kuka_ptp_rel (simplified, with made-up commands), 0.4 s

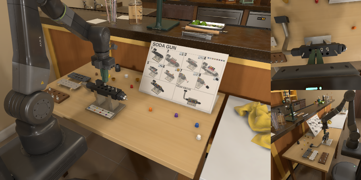R joints -6 23 106 0 51 6, 437 -27 934, 0 0 -100, -1 -100 0, 4. Torso joints 429. Base. Camera -220 -609 1416, 72 44 -54, 51 -86 -2

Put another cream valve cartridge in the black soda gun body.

PTP_REL {A1 -0.05, A2 0.46, A3 0.32, A4 0.00, A5 -0.78, A6 0.05}
GRIP(0.4)
